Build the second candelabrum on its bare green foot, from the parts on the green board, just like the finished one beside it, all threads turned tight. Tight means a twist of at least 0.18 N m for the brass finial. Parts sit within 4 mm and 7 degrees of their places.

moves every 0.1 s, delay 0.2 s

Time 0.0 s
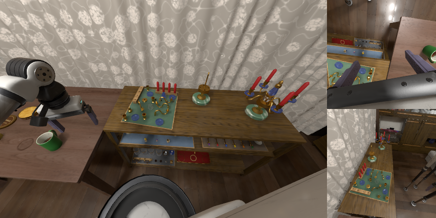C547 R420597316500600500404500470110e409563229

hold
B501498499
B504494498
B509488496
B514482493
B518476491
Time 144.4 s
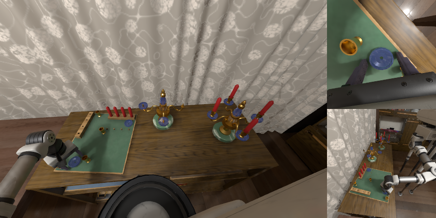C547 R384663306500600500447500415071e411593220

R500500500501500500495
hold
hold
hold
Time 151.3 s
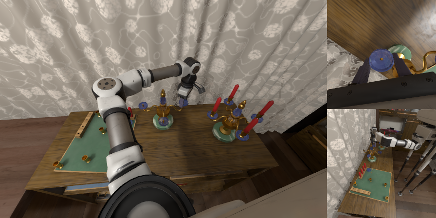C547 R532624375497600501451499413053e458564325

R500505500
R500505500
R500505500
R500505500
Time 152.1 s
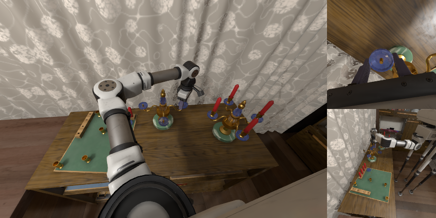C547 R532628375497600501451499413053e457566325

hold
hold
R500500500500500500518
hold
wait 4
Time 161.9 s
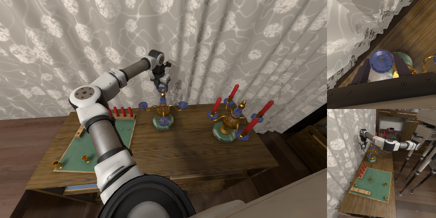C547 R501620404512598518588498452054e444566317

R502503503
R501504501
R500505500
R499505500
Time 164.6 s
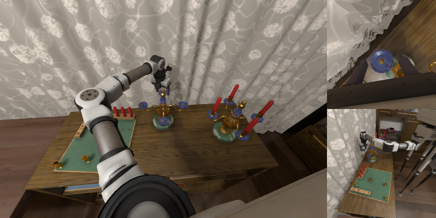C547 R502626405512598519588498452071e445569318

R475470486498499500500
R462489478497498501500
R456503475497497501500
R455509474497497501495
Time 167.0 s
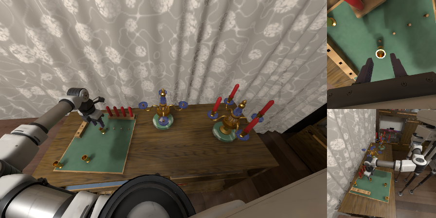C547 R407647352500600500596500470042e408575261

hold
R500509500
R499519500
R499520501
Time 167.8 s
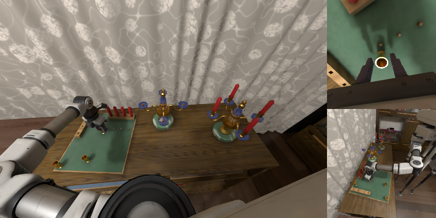C547 R407658352500600500596500471042e408581262

R501499500500500500460
R501499500500500500460
R500500500500500500460
hold
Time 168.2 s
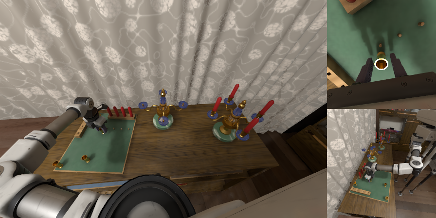C547 R407659352500600500596500471042e408581263

R500500500500500500467
hold
hold
hold
hold
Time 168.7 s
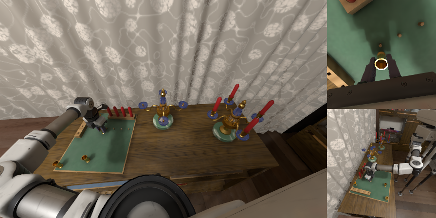C547 R407659352500600500596500471026e408581262

hold
R500487500e498496498
R502473501e498489497
R510462503
R518457506
R529462509500499499500
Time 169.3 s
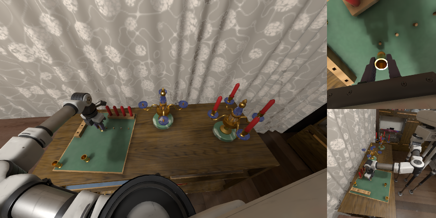C547 R407652352500600500596500471026e408578262

R536466512
R540470514499499499500
R540471514
R541471514500499499500
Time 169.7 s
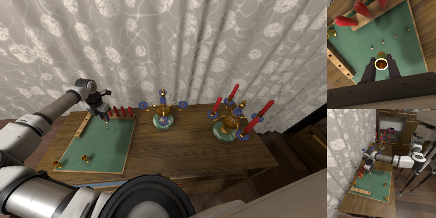C547 R421634356500600500596500472026e409570265

R541471513
R540471513500499499500
R540471513
R541472514500499499500
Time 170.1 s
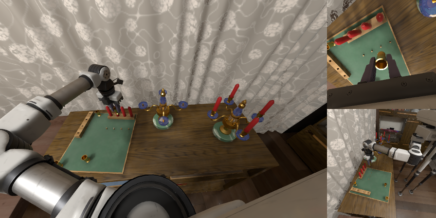C547 R439622362501600500596499473026e412563273

R542476515500499499500
R543491515500499499500
R543506514500499499500
R536512512500499499500
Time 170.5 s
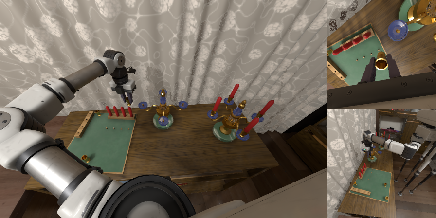C547 R457611368503600500597497474026e418557284

R526510509500499499500
R513506504
R504502501
hold
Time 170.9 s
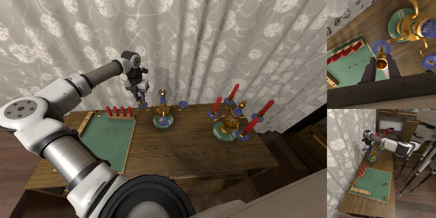C547 R471615372504600499597496476026e423557293

hold
R500501501
R500502502
R500502503
R500502504
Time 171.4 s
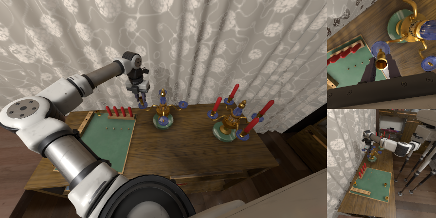C547 R472616373504600500597496476026e423558294

R500503503
R500504501
R500505500
R500505500
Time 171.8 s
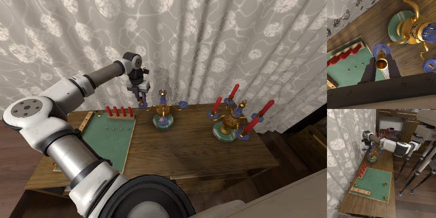C547 R472617374504600500597496476026e424559295

R500504500
R501504500
R501504500
R500504500
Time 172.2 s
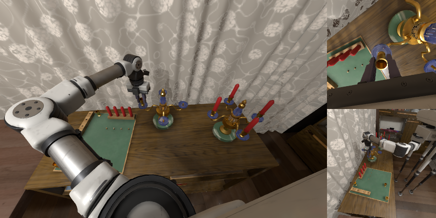C547 R472619374504600500597496476026e424560295

R500504500
R500505500
hold
R500501500
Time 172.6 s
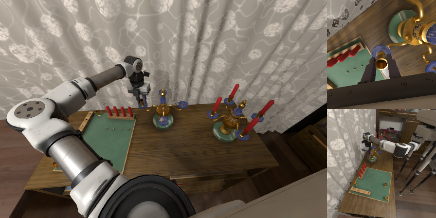C547 R472621374504600500597496476026e424560295

hold
hold
R500500500500500500516
hold
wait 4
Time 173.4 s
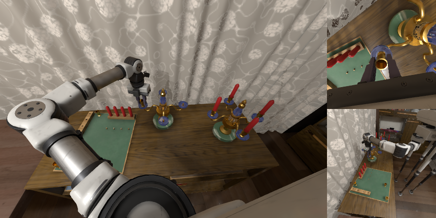C547 R472622374504600500597496476026e424561296

hold
hold
R500487500e500497499
R498473498e501490498
R489466489500501501500e495486487
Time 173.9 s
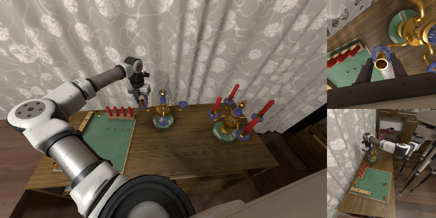C547 R472622374504600500597496476042e424561296

R478467479500503501500e489484476
R469479471500504500500
R465495466500504500500
R464511465500505500500
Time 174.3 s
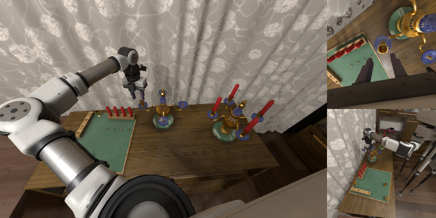C547 R467609369503600500596497474042e421556290

R465521467500505501500
R465526467499504501500
R466527467499504500500
R466526468500505500500
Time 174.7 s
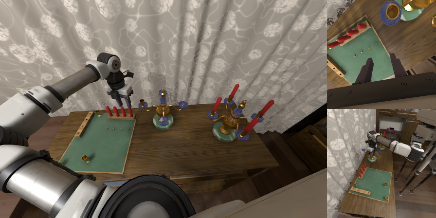C547 R452612355502600500594498467042e413558272

R466526468500505501500
R466526467500504501500
R467526467500504500500
R466526467500504500500
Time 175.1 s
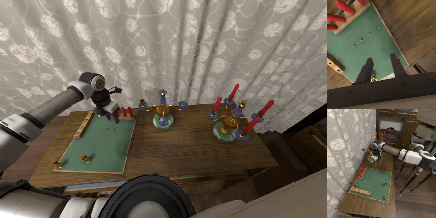C547 R436623341502600500592498461042e408564254

R466526468500505501500
R466526468500505501500
R467526468500504501500
R466526468500504501500
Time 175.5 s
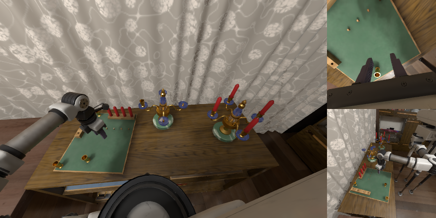C547 R423633328501600500590499456042e407570237

R467525469500504500500e506516471
R473521474500503500500
R481515481500503501500
R490508490
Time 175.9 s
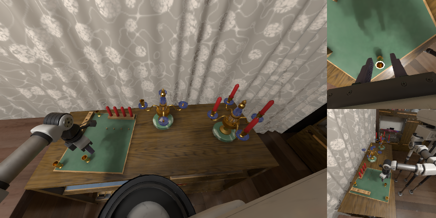C547 R406646313501600500586500449042e409576222

hold
hold
hold
hold
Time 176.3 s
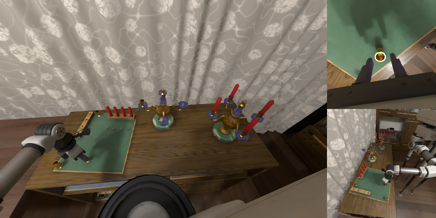C547 R401650307500600500585500447042e410578218

R499510501
R498519502
R498521501
R499516500
R500509500
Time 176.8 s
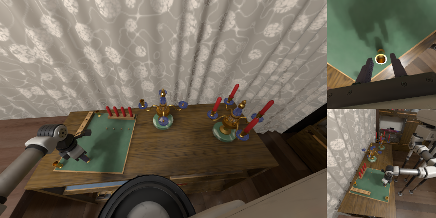C547 R401654308500600500585500447042e410580219

hold
hold
R500499500500500500460
R500499500500500500460
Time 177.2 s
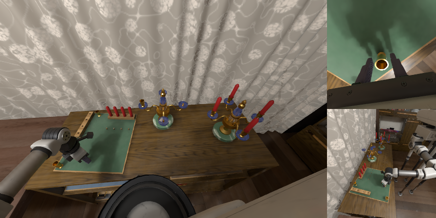C547 R401659308500600500585500447042e410582219

R500500500500500500460
hold
R500500500500500500474
hold
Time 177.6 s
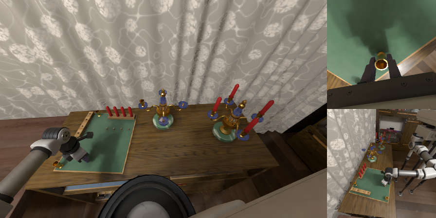C547 R401659308500600500585500447026e410582219

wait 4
R509491503
R519482506500501500500
R531477511500502500500
R541475515501502500500
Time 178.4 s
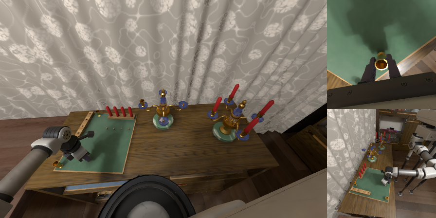C547 R403656309500600500585500447026e410582219

R545474517501503500500
R545475516500503500500e496490521
R546475516500503499500e496492525
R546475516500503499500e496490526
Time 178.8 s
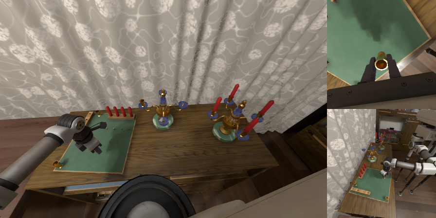C547 R421645315499600501582501443026e409576224

R546475517501503500500e497488531
R546476517500503500500
R545475517500503500500
R545475516
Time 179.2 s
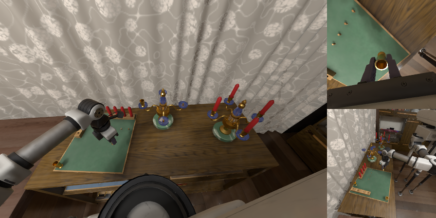C547 R438636321499600502580502440026e407571235

R546475516501502499500
R546475516501503499500
R545475517500503500500
R545475517500503500500
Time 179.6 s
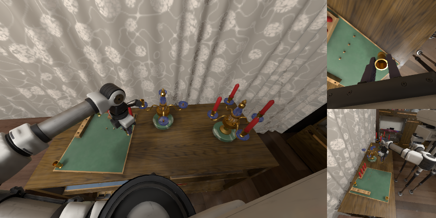C547 R461623329500600502578502437026e407564252

R546476517501503500500
R546479517501503500500
R547491517500503499500
R546505517500503499500
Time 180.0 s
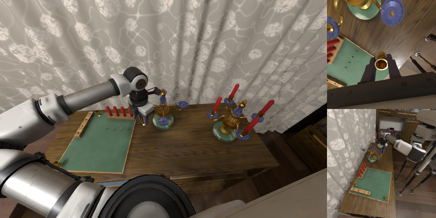C547 R481612336499600503575503433026e413556272

R538512514501502500500
R527511510
R514506505501501500500
R504502501
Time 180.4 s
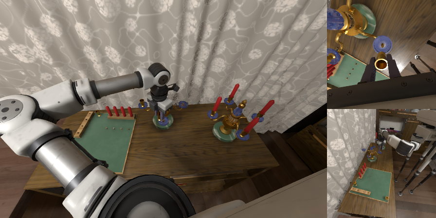C547 R498614342499600503572502431026e422554290

hold
hold
R500500500
R501501501
R501503502501500500500
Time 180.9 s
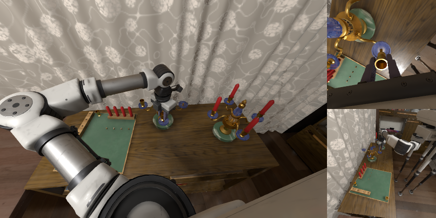C547 R502615343500600504572503430026e424554294

R501503502
R501503501501500500500e500504502
R501504501e500504502
R501504501e500504502
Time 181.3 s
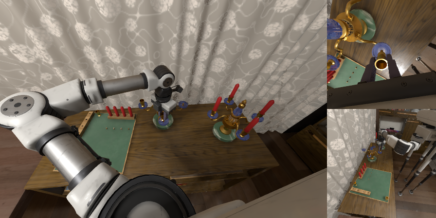C547 R502616344499600505572504430026e425554294

R500504500
R500504500
R500505500
R500505500
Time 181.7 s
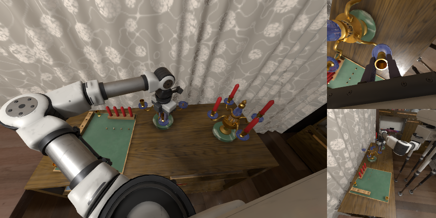C547 R502618344499600505572504430026e424556295

R500504500
R500504500
R500504500
R500504500
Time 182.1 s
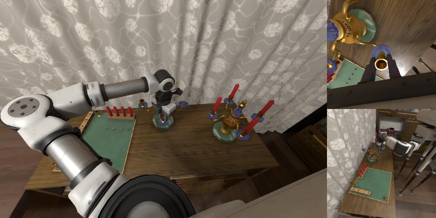C547 R502620344499600505572504430026e424557295

hold
R500501500
hold
hold
